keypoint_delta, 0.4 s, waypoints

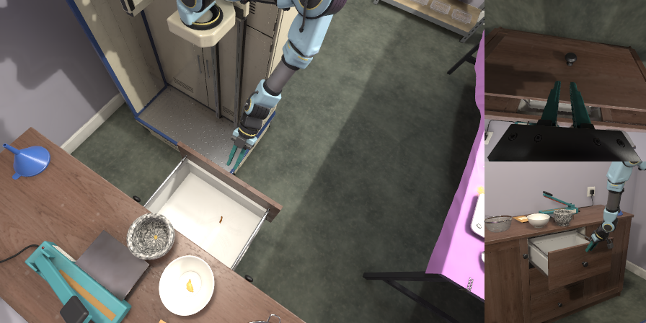R 9 904 383, -32 81 -50, 86 2 -52, 18. Camera 1665, 5 92 40, 100 -5 0

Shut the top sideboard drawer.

R508538497497496497496495495
